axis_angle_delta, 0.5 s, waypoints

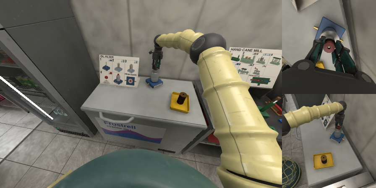R 974 83 199, -1 0 -100, 82 -57 -1, 31. Camera 129 20 657, 69 17 -70, 24 -97 0

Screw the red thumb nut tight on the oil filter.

position: 0.0 0.0 0.0; rotation: -0.02 -0.01 -1.00 61.8; gripper: 2.0
